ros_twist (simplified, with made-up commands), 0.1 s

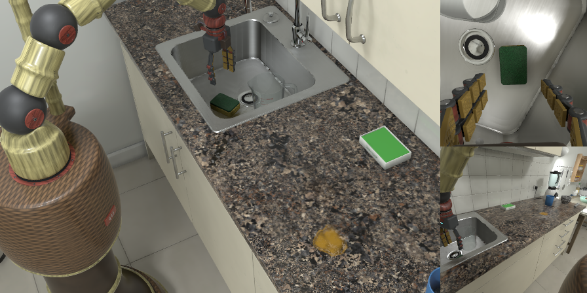R 306 668 906, 1 0 -100, -30 -95 -1, 80. Camera 973 -871 2252, -29 64 -71, 94 34 -8

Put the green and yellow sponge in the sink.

twist: {linear: {x: -0.042, y: -0.042, z: 0.219}, angular: {x: 0.04, y: 0.04, z: -0.02}}
gripper: {position: 0.120}
